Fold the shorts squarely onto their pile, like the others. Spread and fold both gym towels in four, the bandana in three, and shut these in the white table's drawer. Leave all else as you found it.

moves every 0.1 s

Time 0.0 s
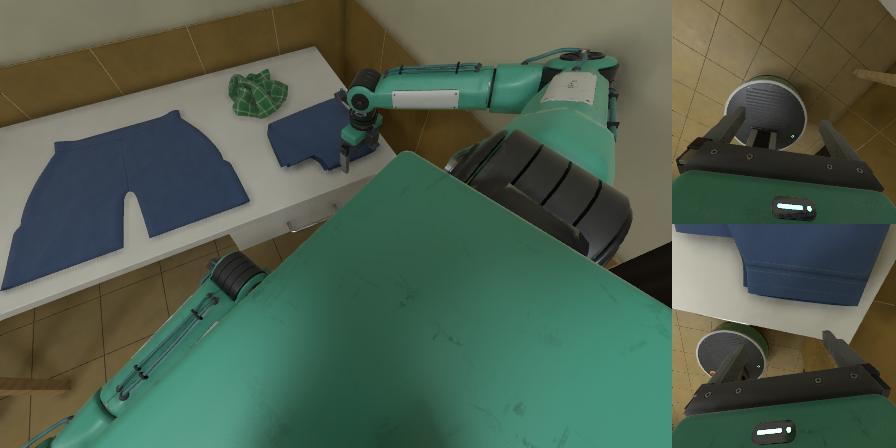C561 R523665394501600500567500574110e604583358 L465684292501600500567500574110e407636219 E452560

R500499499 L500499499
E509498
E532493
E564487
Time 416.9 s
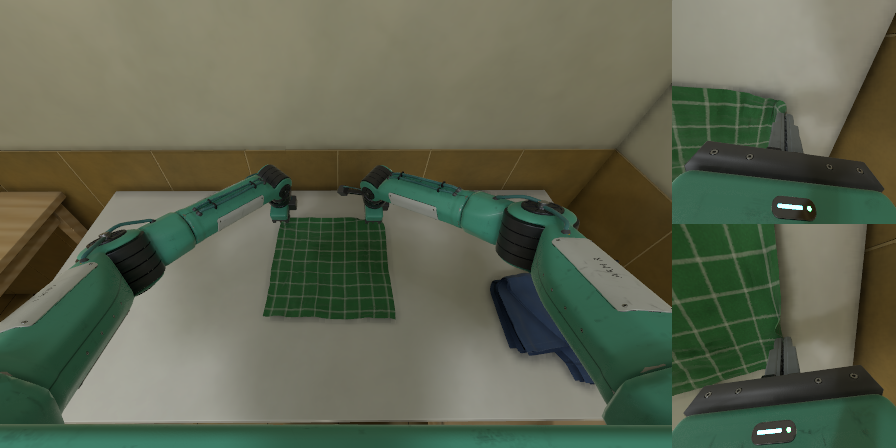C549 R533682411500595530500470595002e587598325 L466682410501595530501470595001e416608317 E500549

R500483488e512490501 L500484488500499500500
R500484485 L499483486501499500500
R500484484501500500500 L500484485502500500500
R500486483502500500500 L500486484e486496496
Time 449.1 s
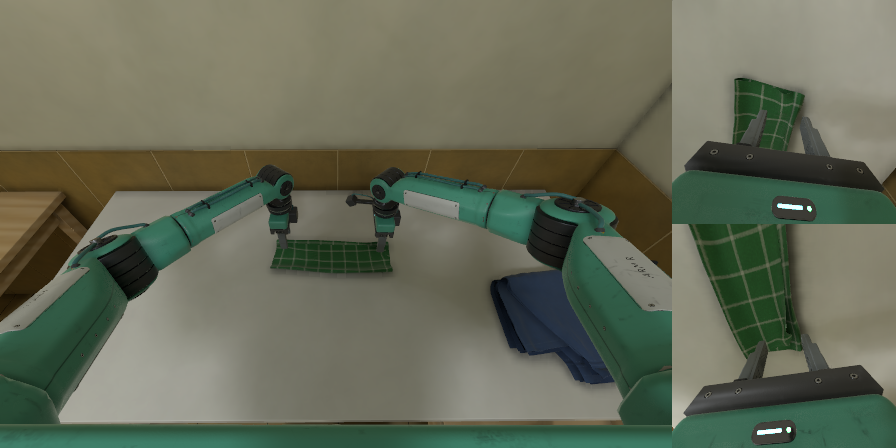C549 R539681385500600494501506600051e599594323 L468681387500600494501506600050e413609315 E500549

R501510505501501500500e489506501 L501511504500501500500
R500512502e490508500 L501512501
R501514500e490509500 L500513499
R501514499 L500514499
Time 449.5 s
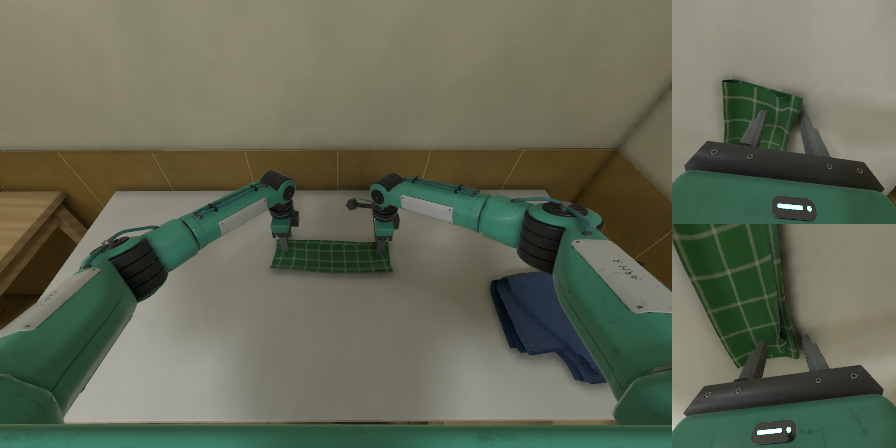C549 R539687387500600495502505600051e595597323 L469687388500600494502506600050e417611316 E500549

R500513498 L501513499
R499507499 L500507499
R499501499 L500501499
hold
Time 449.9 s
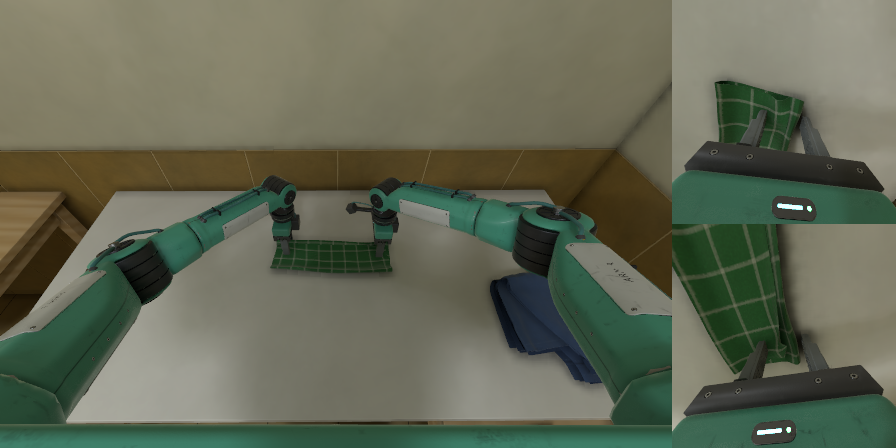C549 R539690387500600495502505600050e594599323 L469690389500600494502506600050e418613316 E500549

hold
R500501497499500500497 L500500497500500500497
R500501495 L500500495
R500501494499500501497 L500500494499500500497
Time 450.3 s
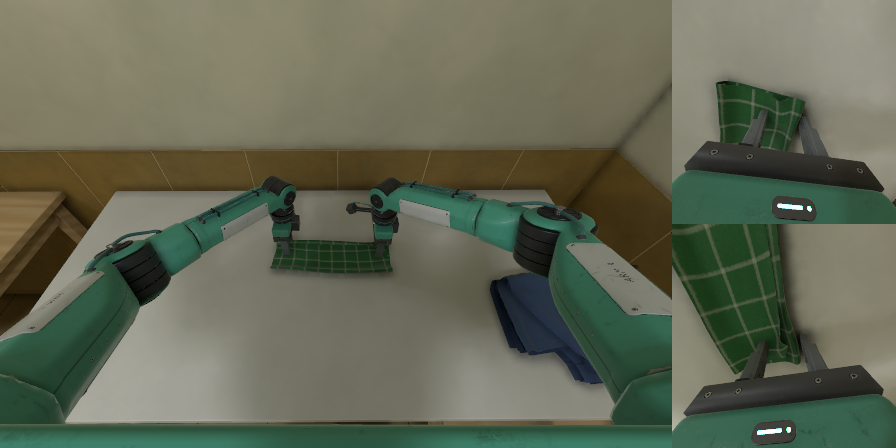C549 R539690386500600495502505600045e594599323 L469690388500600495502505600044e418613315 E500549

R500501492498500501500 L500500494
R500501492498500500497 L500500494498500500497
R500501492498500500500 L500500493
R500501493497500500497 L500500494498500500497
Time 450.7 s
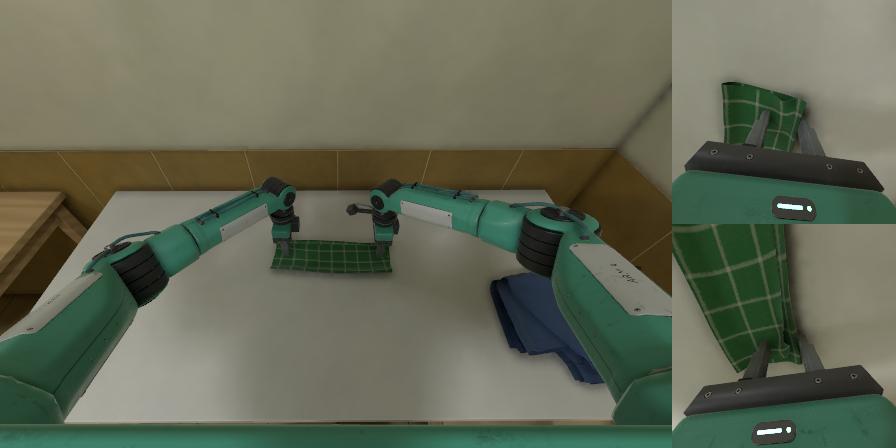C549 R539690385500600494502506600040e596599323 L469690386500600493502507600039e417613315 E500549

R500501493 L500500495
R500501494497500500497 L500500495497500500497
R500501494 L500500495
R500501494497500500497 L500500496498500500497
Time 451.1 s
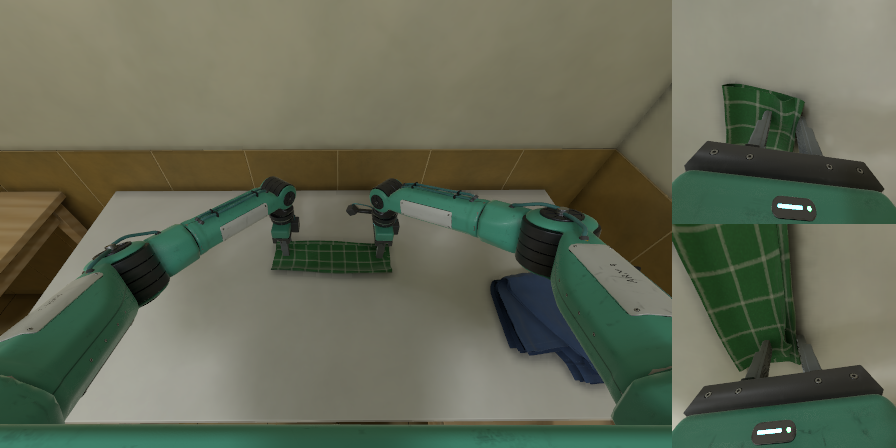C549 R539690384500600491502509600035e595599322 L469690385500600491502509600034e417613315 E500549

R500501494497500500500 L500500496498500500500
R500502495497501500497 L500500496498500500497
R500502495 L500500496498500500500
R500502496498500500497 L500500498498500500497
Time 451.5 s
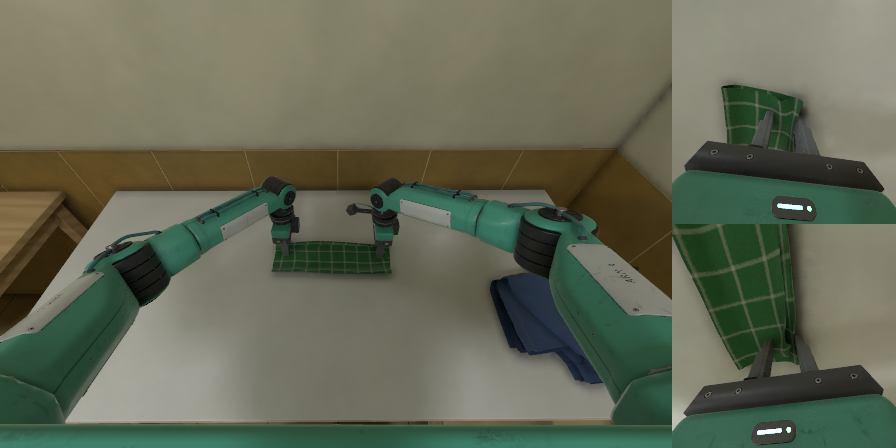C549 R539690383500599489502511599030e595599323 L469690384500599488502512599028e418613315 E500549

hold
R500502497499500500497 L501501499500500500497
hold
R500502497499500500497 L500500499500500500497
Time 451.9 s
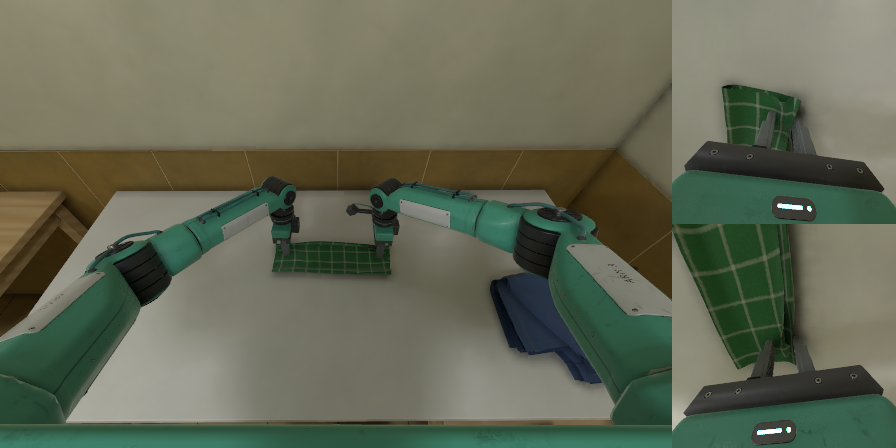C549 R539690383500599489502511599024e595599323 L469690384500599488502512599022e418613315 E500549

hold
R500501497499500500497 L500500499500500500497
L500500499499500500500
R500501497497500500496 L500500498498500500496
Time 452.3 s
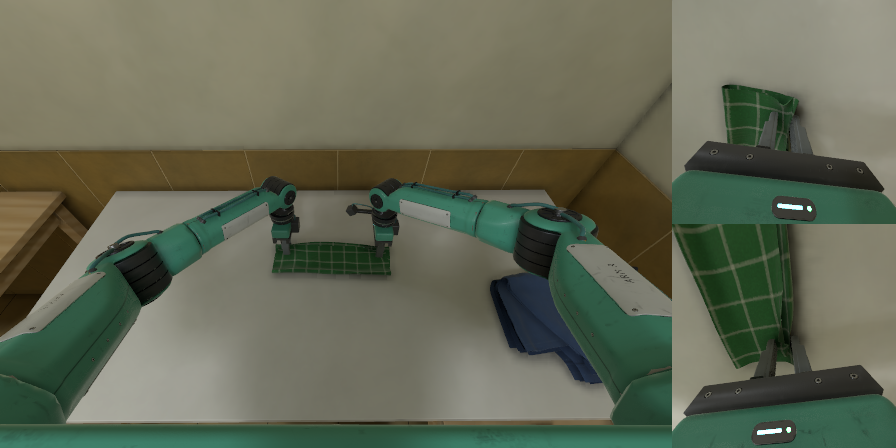C549 R539690383500599488502512599018e595599323 L469690384500599487502513599015e418613315 E500549

R500501496495500501500 L500500497496500500500
R500501496495500500496 L500500497496500500496
R500501495495500500500 L501500496496500500500
R500501495495500500496 L501499496495500500497
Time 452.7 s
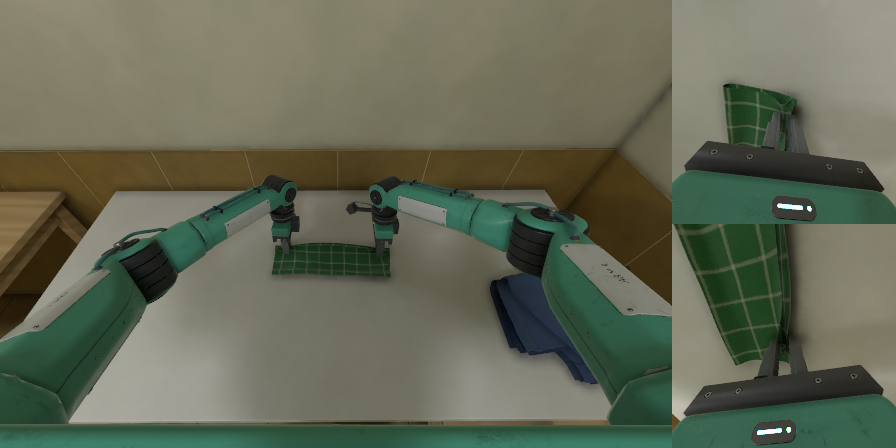C549 R539690382500598481502519598011e592600323 L469690383500598481502519598007e420613316 E500549

R500501495496500500500 L501499495496501500500
R499501496497500500497 L500499497498500500497
L500499498499500500500
R499501497500500500497
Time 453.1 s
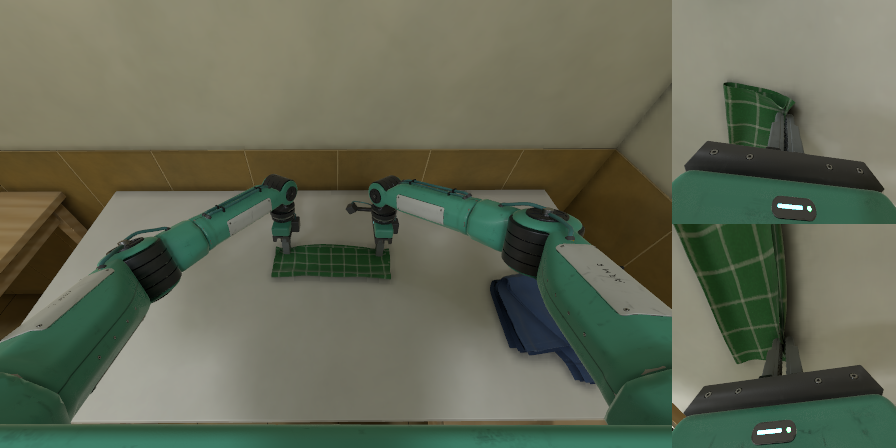C549 R539690381500598478503522598003e590600323 L469690383500598478502522598003e422612317 E500549

hold
R500500498
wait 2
R500500498499500501506 L499500500
hold
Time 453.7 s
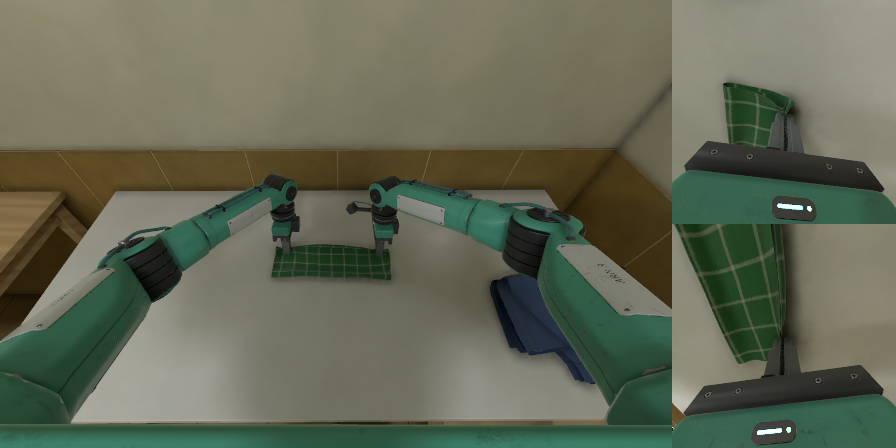C549 R539690381499598478502522598003e591600323 L469690383500598478502522598003e422612317 E500549

R500500498500500500500
hold
hold
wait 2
R500498498 L500497499
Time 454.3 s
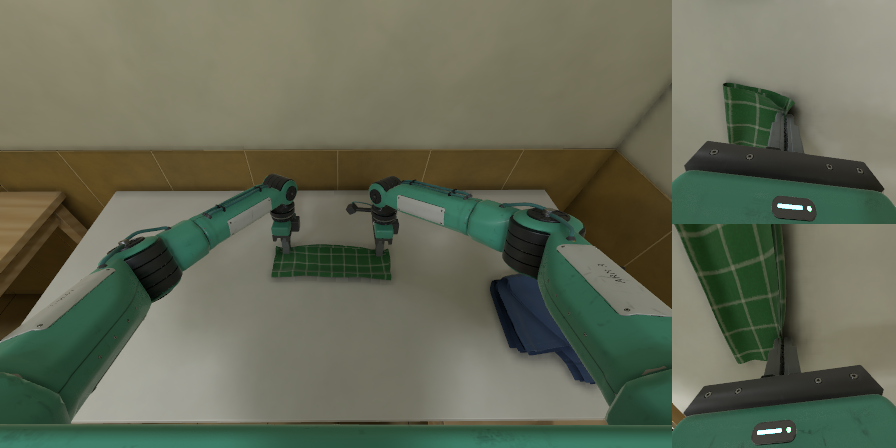C549 R539690381500598478502522598003e591600323 L469690383500598478502522598003e422612317 E500549

R500496498 L500495498
R500491498501499500500 L500491498501500500500
R500486497502499500500 L500487497502500500500e491493500
R500481496503499500500 L499482495503500500500e487493500
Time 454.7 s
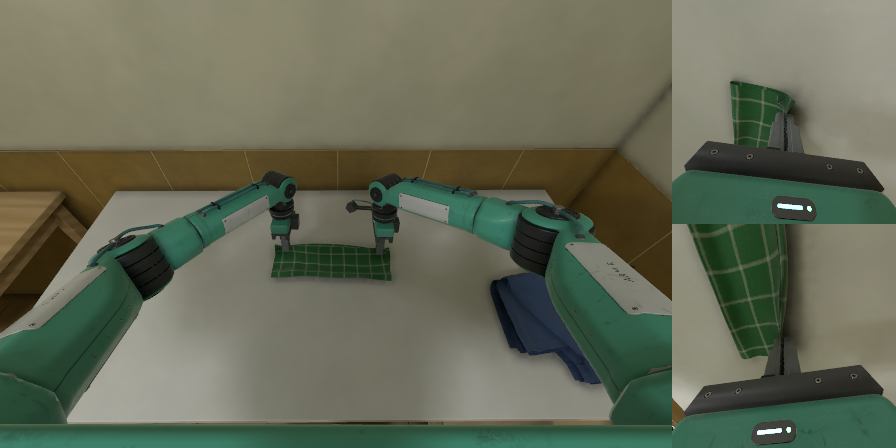C549 R539686380500598480501520598003e593599323 L469686382500598480502520598002e419611317 E500549

R501478495 L499478494503500499500
R500474493503499500500e514486501 L499475493502500499500
R500472492503499500500e516484500 L499472492503501500500
R500471490503499500500e515485500 L500471490503501500500
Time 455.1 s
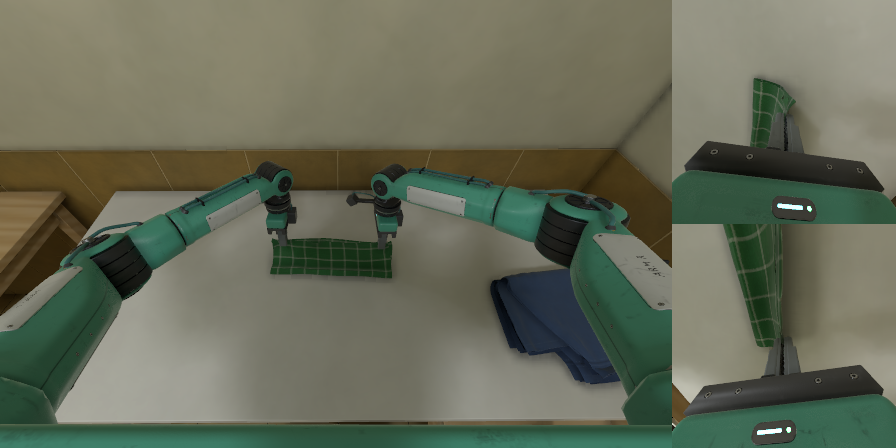C549 R539675378500599485500515599003e601593323 L468675379500599485503515599002e411609315 E500549

R500472488503499501500 L500471488503500500500
R501473488503499501500 L502473488503500500500
R504474489504499500500 L504474488504501500500
R508475490505498500500 L507475489505501500500
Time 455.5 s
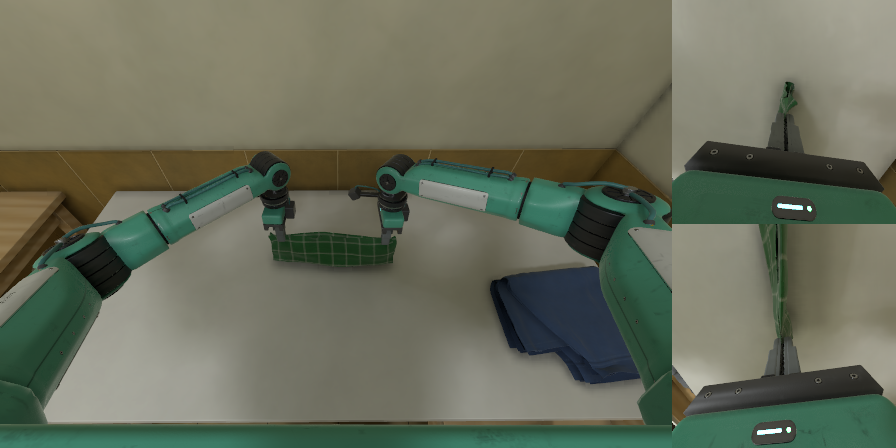C549 R540663373500600491498509600003e610587322 L470663375500600491504509599002e404606314 E500549

R511476490505498500500 L511476488506501500500
R515477490506498500500 L515477488506501500500
R519477491506498501500 L519478487506501499500e501494504
R522480491506498501500e526485487 L521480487506501499500
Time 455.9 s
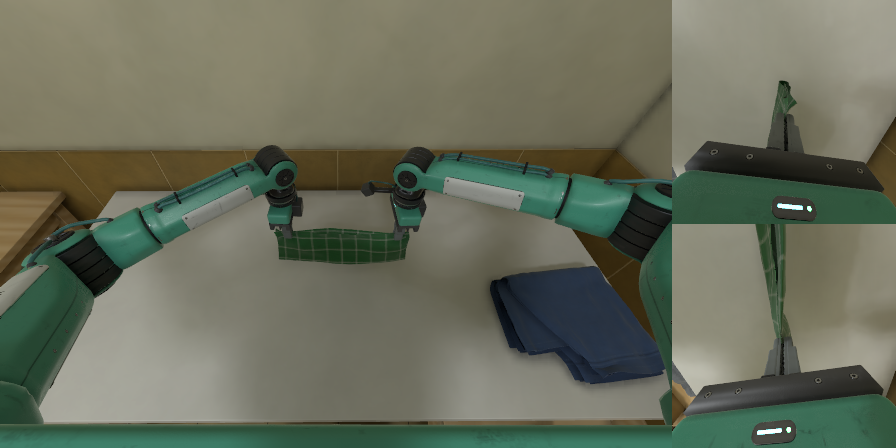C549 R547653369499600500495500600003e621581317 L477653370501600500506500600002e401604314 E500549

R522482491506498500500e525486486 L522482487506501500500
R522484491506498500500 L522484487506501500500
R522487490505498500500 L522487487505500499500
R521489490504499500500 L522490486504500499500
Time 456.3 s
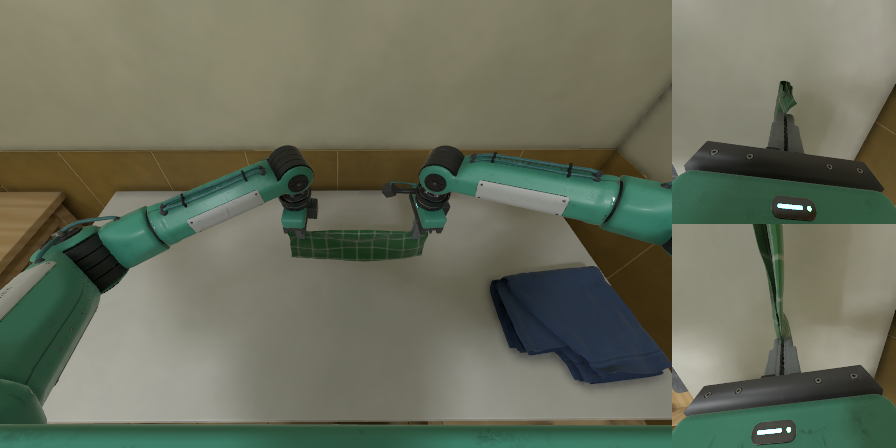C549 R557647366499600509492491599003e632576310 L486647364501600509506491599002e404604315 E500549

R520491489503500500500 L521491485
R521492488502499500500 L521492484502501500500
R522493488502499500500 L522493485
R522493488 L522493484502500500500
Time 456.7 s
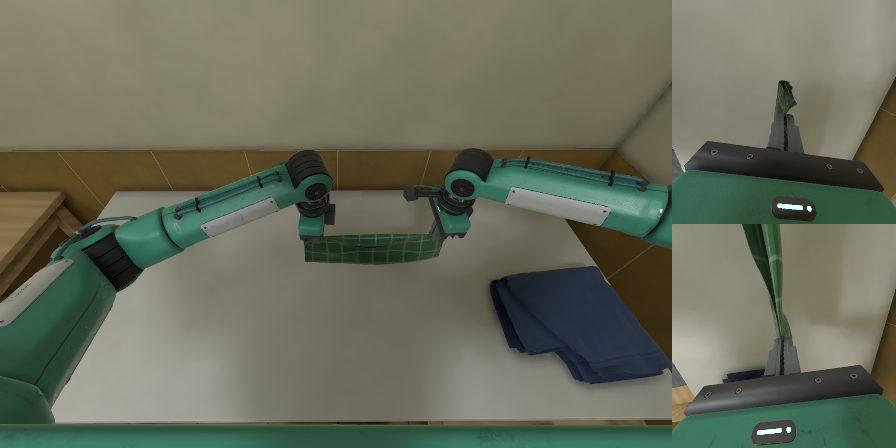C549 R566644361498599512491488599003e641574302 L496644358501599511507488599002e409605317 E500549

R522493488501499500500 L522493484502500500500
R522494488502499500500 L523494483502500500500e517500506
R523495488502500500500 L523495484502500500500e518500506
R524495487502499500500 L524495484502501500500e519502505
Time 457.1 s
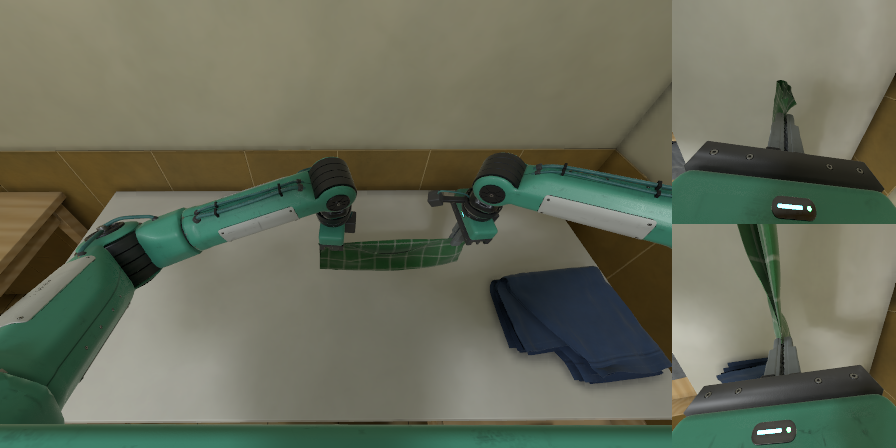C549 R577642356498599515490485598003e649572292 L506642352501599515507485599002e416605319 E500549

R524495487502499500500 L524495483502501500500e520502505
R524495487502499500500 L525495482502500499500e521502504
R523496488502500500500 L524496483502500499500
R521497489502500500500 L521498485502500500500
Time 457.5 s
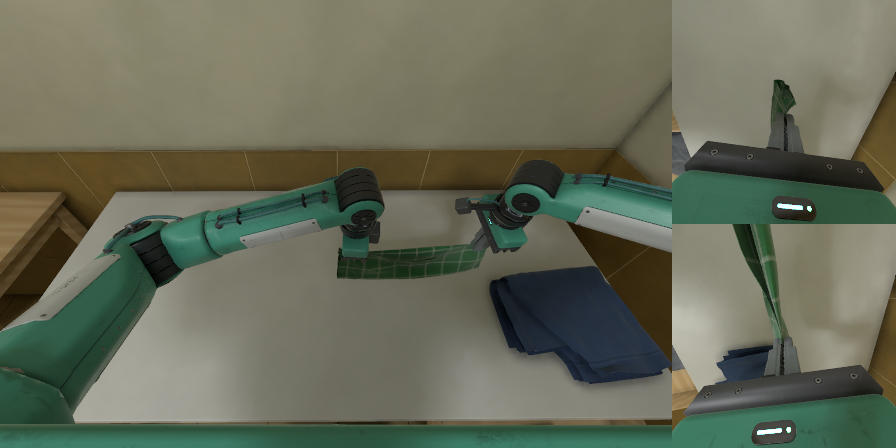C549 R587641351497598518490482598003e656570281 L517640344502598518508482598002e425607321 E500549

R518498490 L518499486502500500500
R515498492501499500500 L515499489
R511499493 L512499491
R506499495501500500500 L507499494501500500500
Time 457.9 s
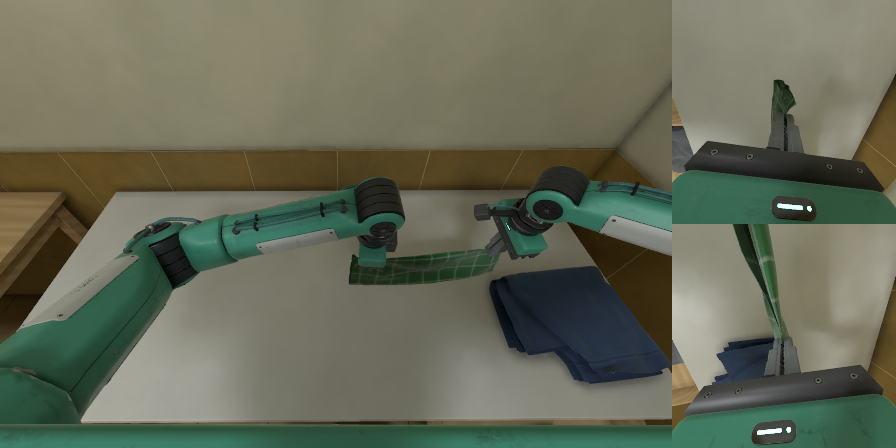C549 R594640348497598519489481597003e660569273 L524640340502598519508481598002e432608322 E500549

R503499497 L503499496
L501499498
hold
hold
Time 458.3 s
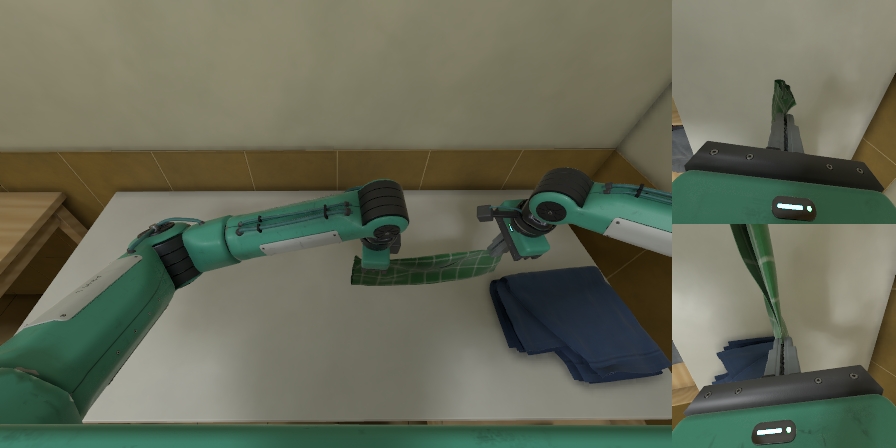C549 R594640348497598519489480597003e660569272 L525640340501598520508480598002e434608322 E500549

hold
hold
hold
R499498499 L498498499
hold
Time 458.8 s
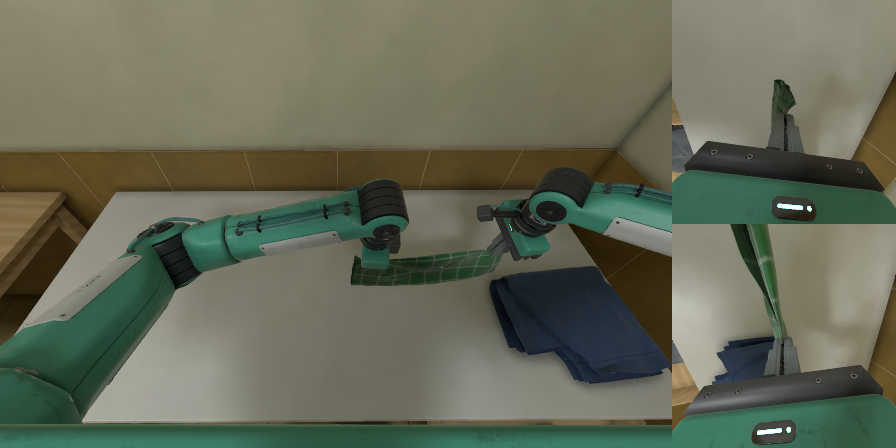C549 R594640348497598519489480597003e660569272 L525640340501598520508480598002e434608322 E500549

L498499499
hold
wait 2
B493499499
B481498497
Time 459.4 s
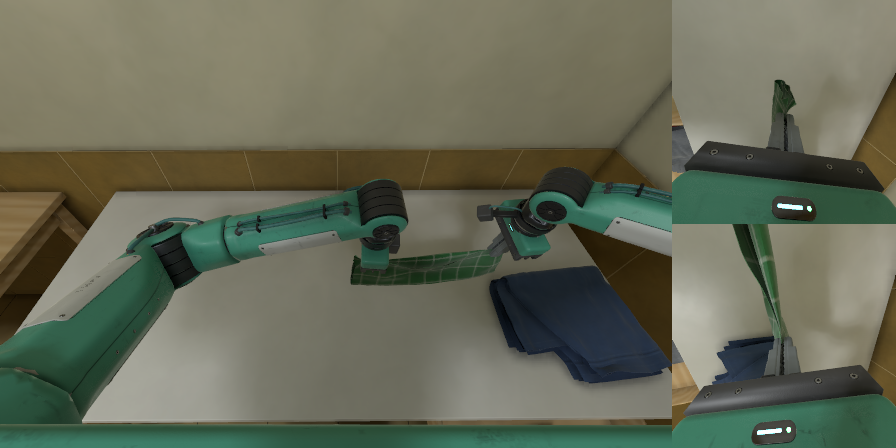C549 R595641348497598519489481597003e661569271 L525640339502598519508481598002e434608321 E500549

B468497495
B457496494
R499497495 B448495493
B443494492
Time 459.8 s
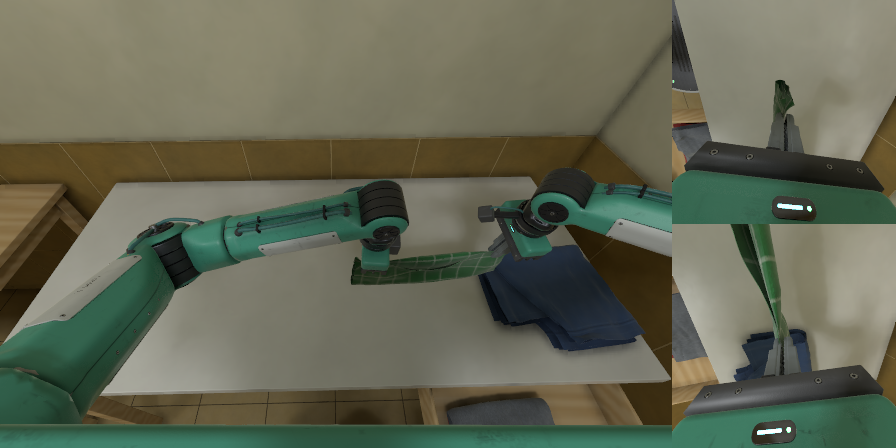C549 R595640347497598519489480597003e661569271 L525640339501598520508480598002e433608321 E500549

B439494491
B439494491
B443494491
B449495492
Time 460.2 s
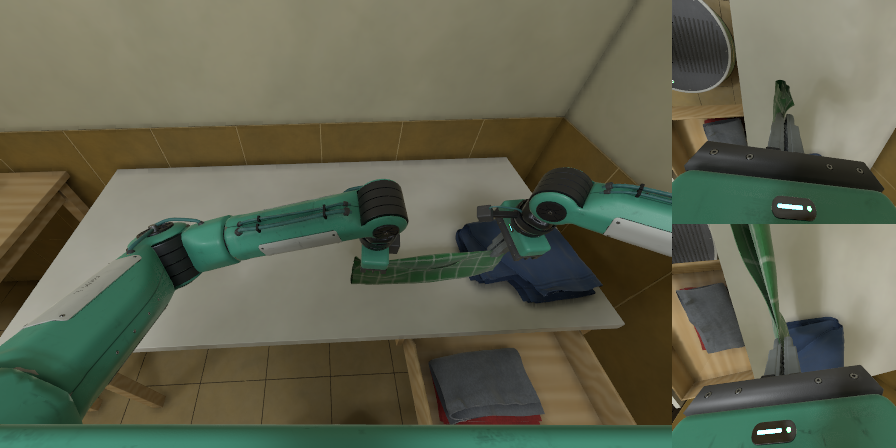C549 R594640348497598520489480597003e660569273 L525640340501598520508480598002e433608323 E500549

B457496493
B467497495
B480498497
B491499499
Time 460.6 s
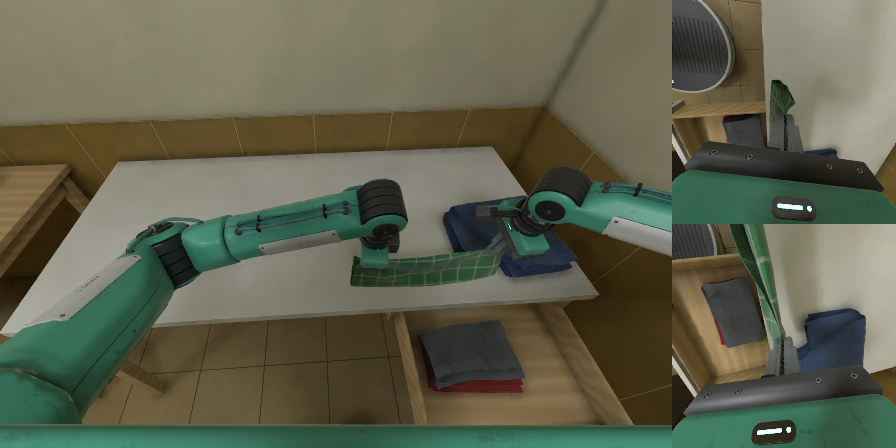C549 R594640349497598520489480597003e660569274 L524640341501598520508480598002e433608324 E500549

B493496498
B486490497
B475483495
B464477493
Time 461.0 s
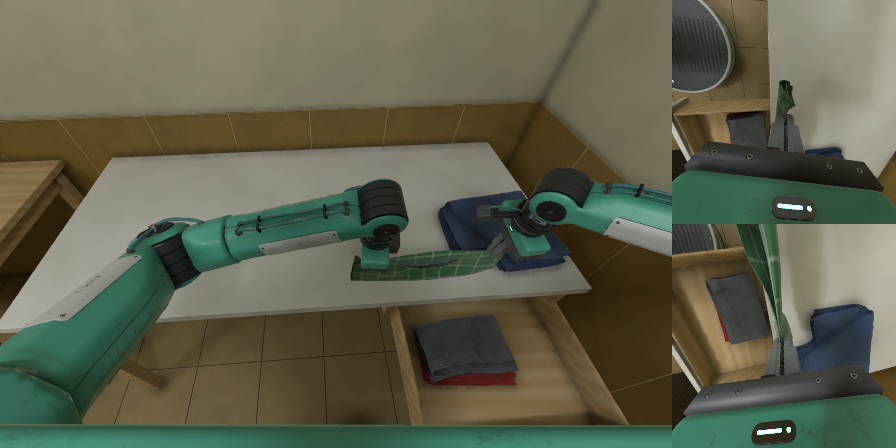C550 R595641347497598519489481598003e662569269 L525641339502598519508481598002e435608319 E500549

B456473491
R501498497501500500500 B451470490
B448467489
B447466489
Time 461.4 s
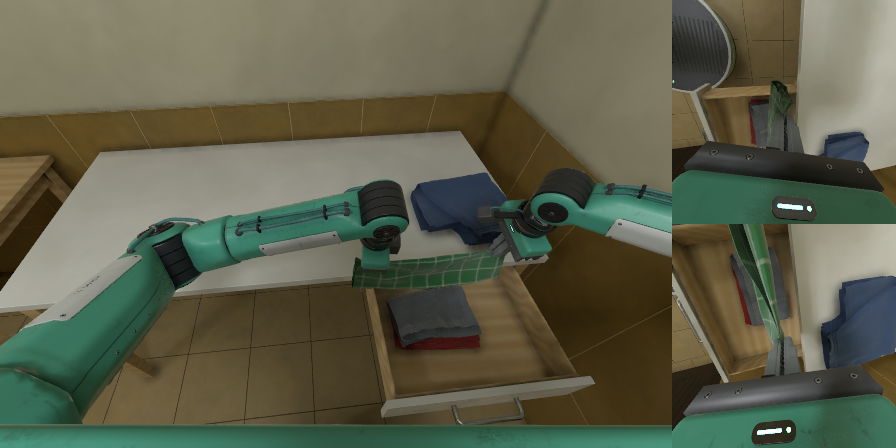C549 R595640348497598520489480597003e661569272 L525640340501598520508480598002e434608322 E500549

B448466489
B450468490
B454471491
B461476492
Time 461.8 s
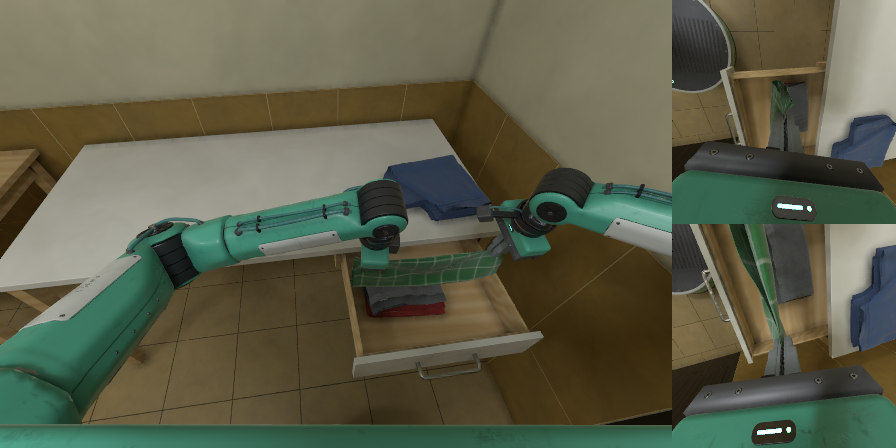C549 R594640348497598520489480597003e660569273 L524640340501598520508480598002e432608323 E500549

B470481493
B480487495
B490493498
hold
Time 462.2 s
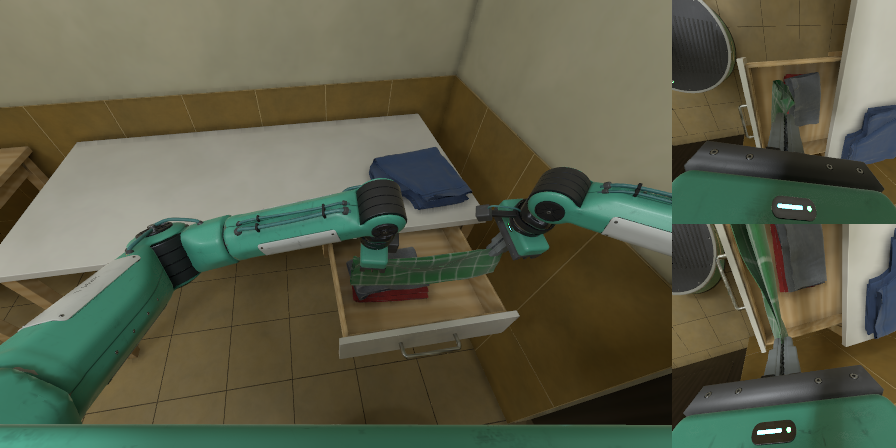C549 R594640349497598520489480597003e659569274 L524640341501598520508480598002e432608323 E500549

hold
hold
hold
hold
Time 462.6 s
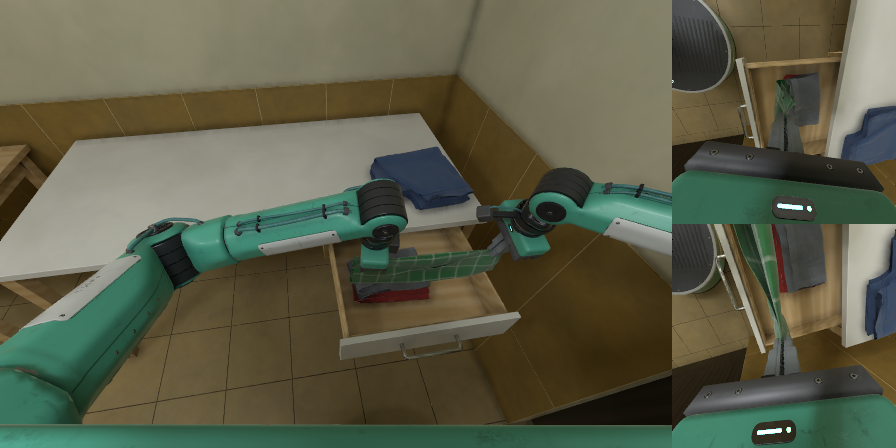C549 R595640348497598520489480597003e661569272 L525640340502598520508480598002e434608322 E500549

hold
hold
R498499500
hold
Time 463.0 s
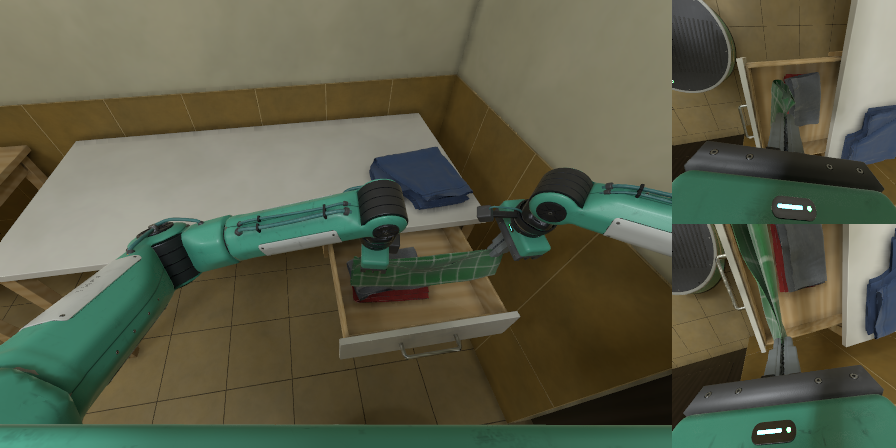C549 R594640348497598520489480597003e660569272 L525640340501598520508480598002e433608322 E500549

hold
E497501
E481503
E455507
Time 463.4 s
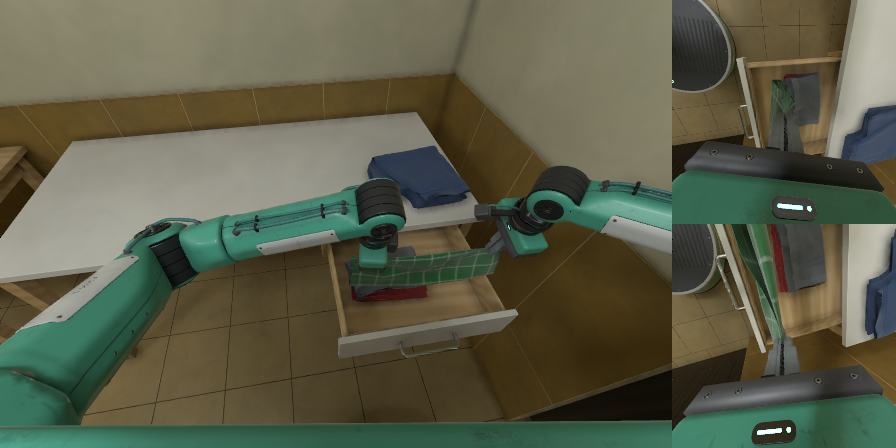C549 R592640350497598520487480597003e659569275 L522640340501598520506480598002e431608320 E499549

E431510
E425511
E443508
hold
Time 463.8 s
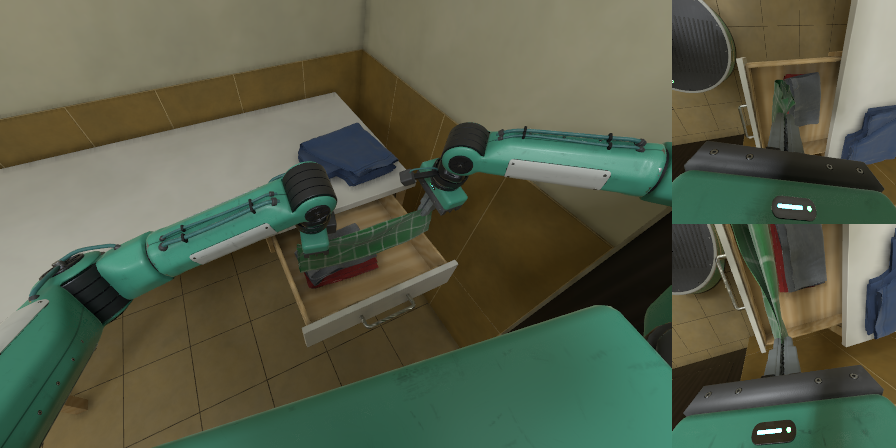C552 R555639369491598518460480589003e641568317 L491639341495598519478480596002e409607296 E483551

hold
hold
hold
hold
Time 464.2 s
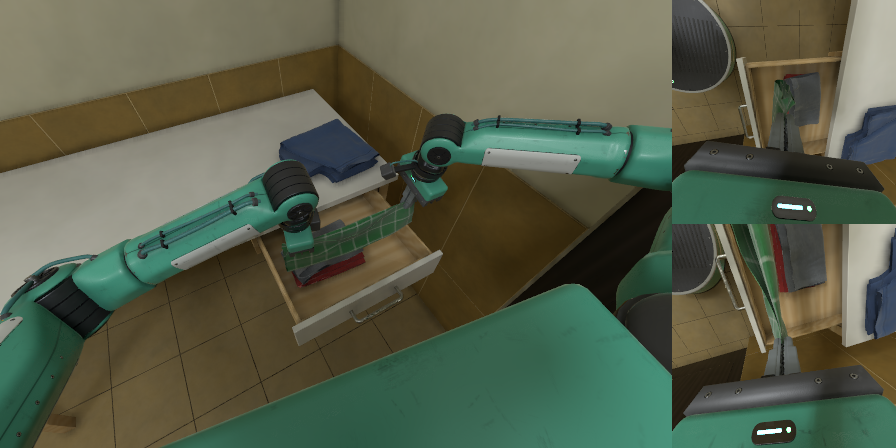C552 R549639372491598518456480588003e637568323 L486639340495598519474480594002e406607292 E480552

hold
hold
R500500499 L499500499
R500505499e499506501 L499505499e501506500
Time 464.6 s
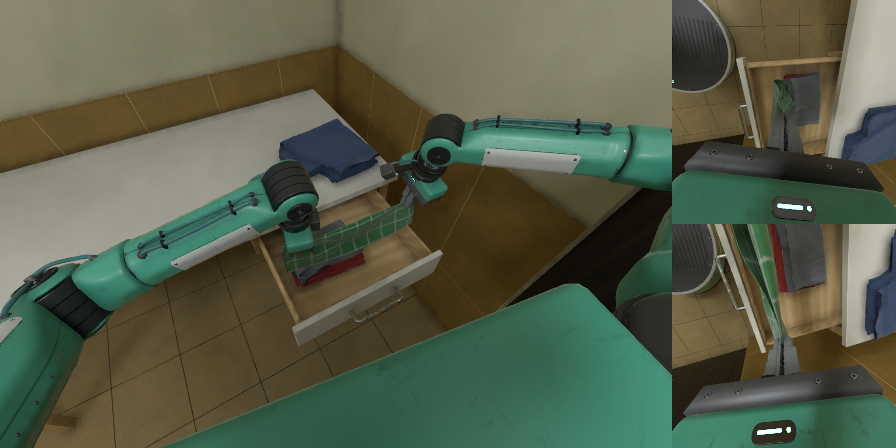C552 R549639372491598518456480588003e637568323 L486639340495598519474480594002e406607292 E480552

R499512498e499514501 L500512498e501513501
R499519498e499521501 L500519498e501519501
R499523499e498523502 L499524499e500522499
R499523499e498522502 L499524499e500522499
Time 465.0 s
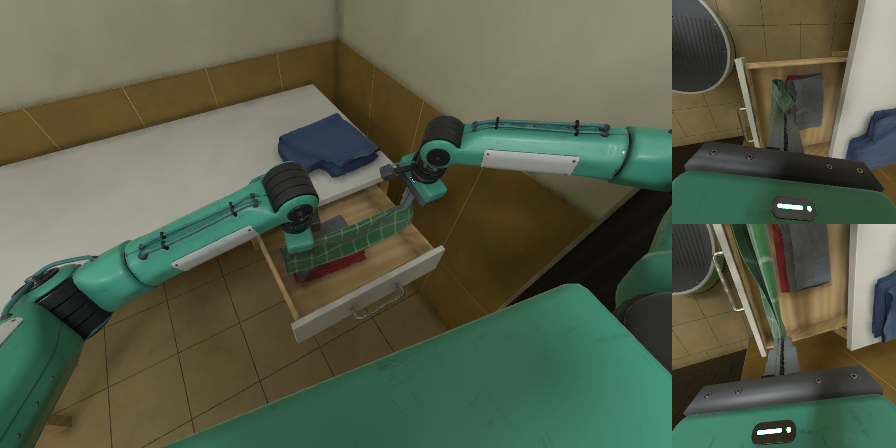C552 R549641372491598517456480588003e637569323 L486640340495598519474480594002e406608291 E480552

R499521499e499521501 L499521499e501521500
R500518499e499520501 L499518499e501520500
R500517499e499519501 L500517498e501519501
R500519498e499521501 L500520498e501520501
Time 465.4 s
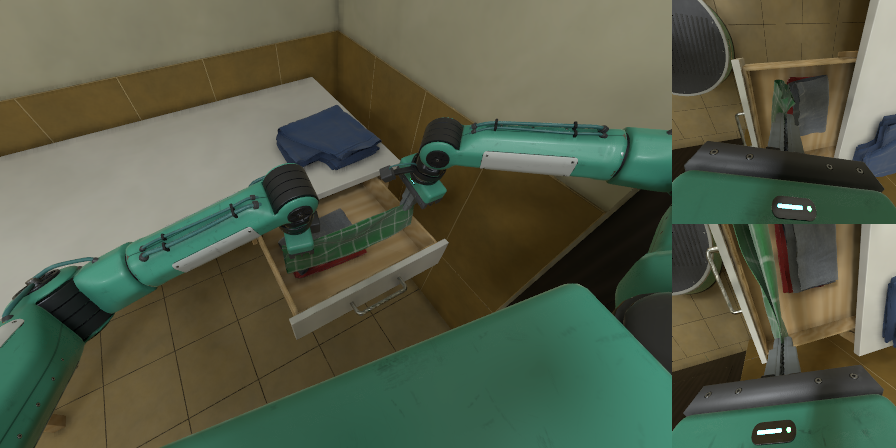C552 R549641372491598518456480588003e637569323 L486641340495598519474480594002e406608291 E480552

R499519498e499522501 L499520499e501521500
R499518499e499520501 L499518499e500519500
R499515499e499518501 L499515499e500517501
R499510499e500516501 L500510499e501515503
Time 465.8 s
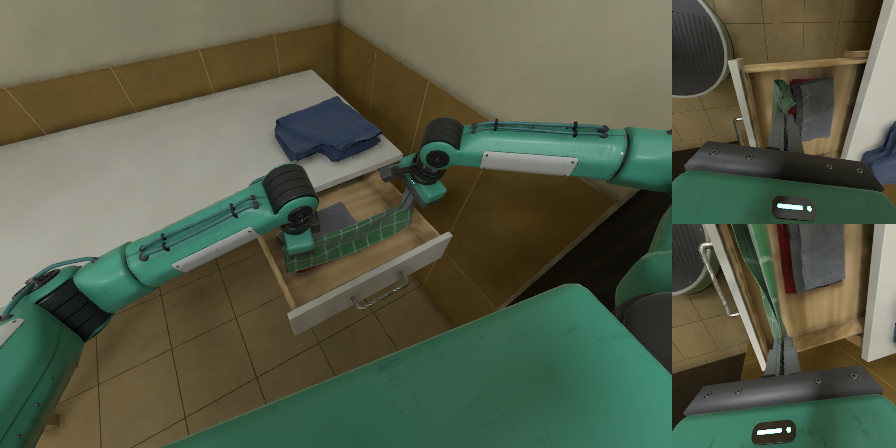C552 R549641372491598518456480588003e637569323 L486641340495598519474480594002e406608291 E480552

L500504498
hold
hold
R500500498 L499500499
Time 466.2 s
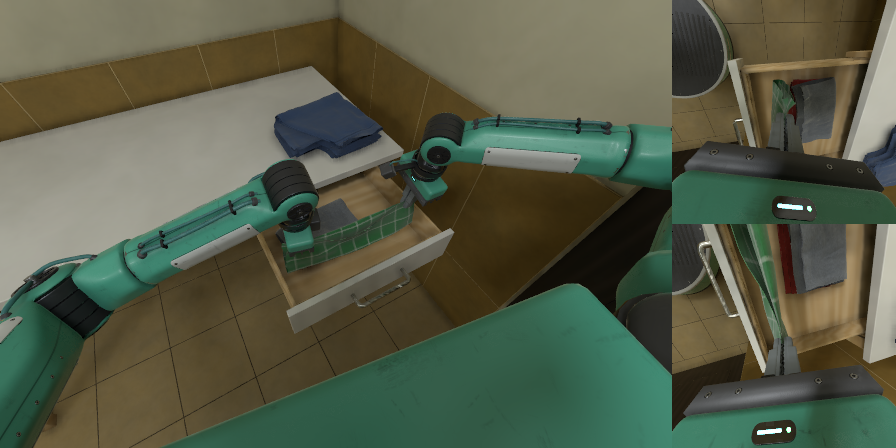C552 R549639372491598518456480588003e637568323 L486639340495598519474480594002e406607292 E480552

hold
hold
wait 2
R500500499 L500500498
R500502499 L501502498
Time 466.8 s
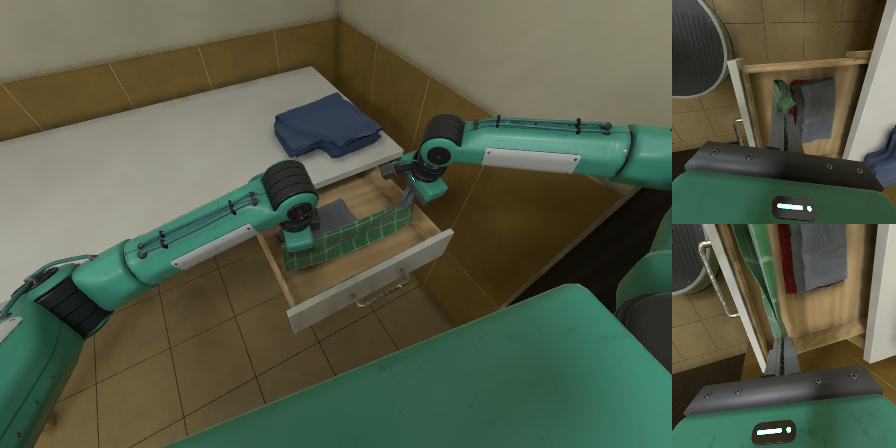C552 R549639372491598518456480588003e637568323 L486639340495598519474480594002e406607292 E480552

R501505500 L502505499
R502507500 L503507499499500500500
R503510500499499499500 L504510498
R504512500 L505513498499499499500
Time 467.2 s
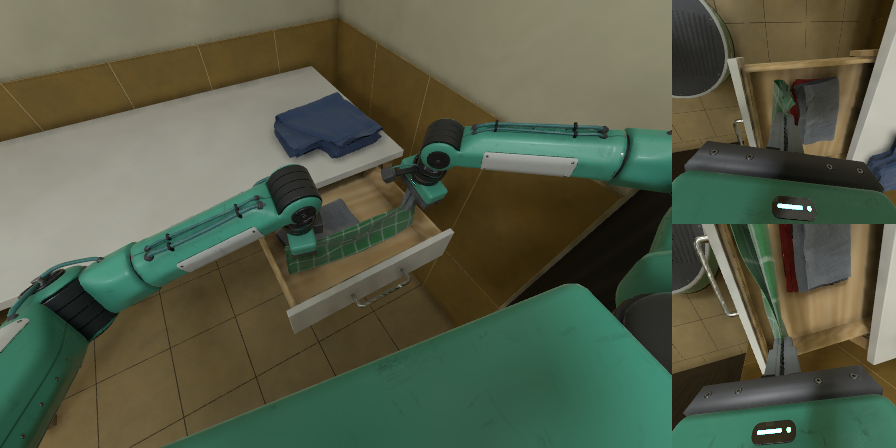C552 R550643372491598517455481587003e637569323 L487643340495598518474481595002e408609292 E480552

R504514500499499499500 L505515498
R505516500 L506516498499499500500
R504517499499499499500 L506517498499499500500
R504517499 L505518497499499499500e504506498
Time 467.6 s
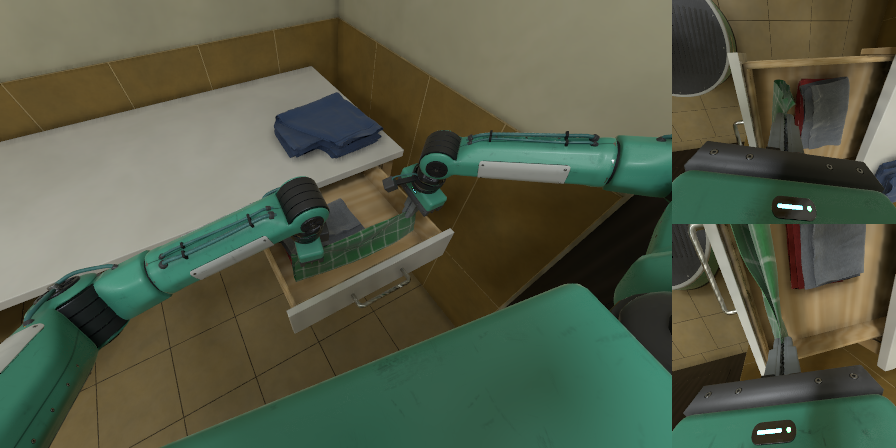C552 R552650372492599515454483587003e636571323 L490650340495599516472483594002e411613290 E480552

R503517498499500499500 L504518497
R503517498499499499500 L503517497499500499500
R503517498499499499500 L503517497498500499500
R503517497498499499500 L503518497498499500500
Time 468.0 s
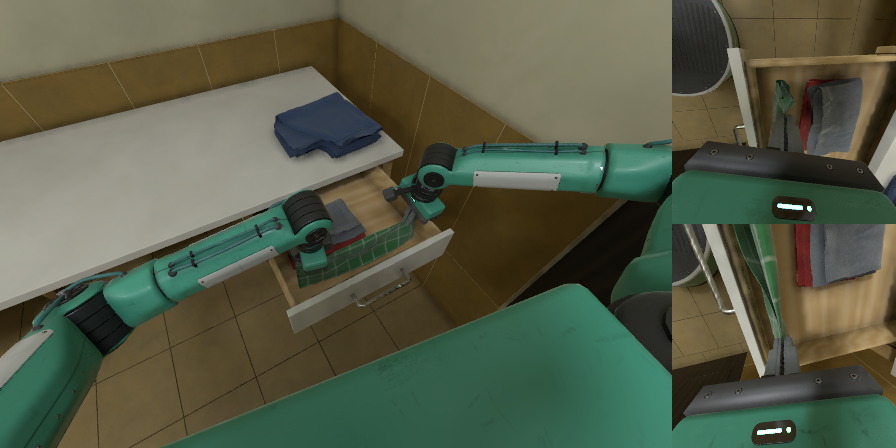C552 R554658372493599513453486587003e635573324 L492658339496599514471486595002e412616289 E480552

R502518496498500499500 L502519496498499500500
R501518496498500499500 L502518495498499499500
R501518496498500499500 L501518495498499498500
R501517496497500498500 L501518496497499499500e503505497
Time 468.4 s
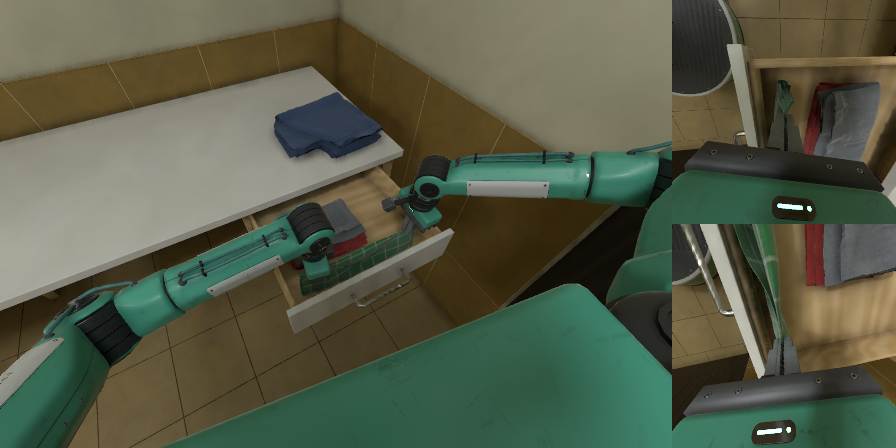C552 R555667371495599509452489587003e633576325 L493667337497599510469489595002e413620286 E480552

R500516498497500498500 L500516498497498499500e504503498
R498514501497500498500 L499514501497497498500e504504498
R496512506497500498500 L495512506496496498500
R493510511496500498500 L493510511496496498500
